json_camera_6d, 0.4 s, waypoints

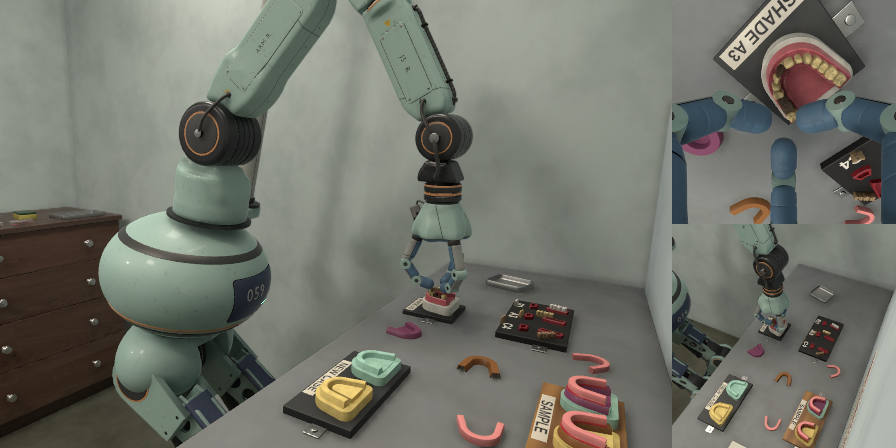R 175 109 761, 2 98 21, 97 3 -22, 19, tips 0 -17 133, 15 9 133, -15 9 133. Base. Camera 1008, 2 -99 -16
{"arm": {"position": [0.175, 0.109, 0.761], "rotation": [0.223, -0.204, 0.953, 0.975, 0.029, -0.221], "gripper": 0.019, "thumb": [0.000, -0.017, 0.133], "index": [0.015, 0.009, 0.133], "middle": [-0.015, 0.009, 0.133]}, "base": [0.000, 0.000, 0.000]}

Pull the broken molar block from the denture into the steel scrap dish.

{"arm": {"position": [0.175, 0.127, 0.764], "rotation": [0.222, -0.206, 0.953, 0.975, 0.017, -0.223], "gripper": 0.019, "thumb": [0.000, -0.017, 0.133], "index": [0.015, 0.008, 0.133], "middle": [-0.015, 0.008, 0.133]}, "base": [0.000, 0.000, 0.000]}
